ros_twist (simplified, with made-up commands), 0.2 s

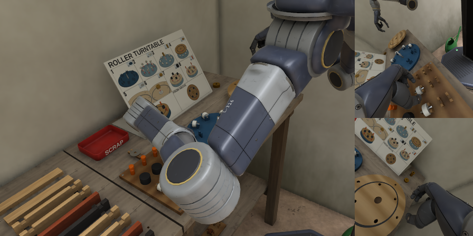R 441 -351 952, 0 0 -100, 98 22 0, 40, tips 15 20 124, 24 74 125, 6 74 125, -10 40 66, -21 39 60. L 363 245 856, 0 0 -100, -4 100 0, 20, tips 15 -22 124, 15 -72 125, 6 -43 74, -10 -41 66, -21 -39 60. Base. Camera -106 714 1413, 61 -59 -53, -74 -67 -9

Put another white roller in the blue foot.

right_twist: {linear: {x: 0.000, y: 0.000, z: 0.000}, angular: {x: 0.00, y: 0.00, z: 0.00}}
right_gripper: {position: 0.040}
right_thumb: {thumb_x: 0.000, thumb_y: 0.000, thumb_z: 0.000}
right_index: {index_x: 0.000, index_y: 0.000, index_z: 0.000}
right_middle: {middle_x: 0.000, middle_y: 0.000, middle_z: 0.000}
right_ring: {ring_x: 0.000, ring_y: 0.000, ring_z: 0.000}
right_little: {little_x: 0.000, little_y: 0.000, little_z: 0.000}
left_twist: {linear: {x: 0.004, y: 0.002, z: -0.070}, angular: {x: 0.00, y: 0.00, z: 0.00}}
left_gripper: {position: 0.020}
left_thumb: {thumb_x: 0.000, thumb_y: 0.000, thumb_z: 0.000}
left_index: {index_x: 0.000, index_y: 0.000, index_z: 0.000}
left_middle: {middle_x: 0.000, middle_y: 0.000, middle_z: 0.000}
left_ring: {ring_x: 0.000, ring_y: 0.000, ring_z: 0.000}
left_little: {little_x: 0.000, little_y: 0.000, little_z: 0.000}
cmd_vel: {linear: {x: 0.000, y: 0.000}, angular: {z: 0.00}}
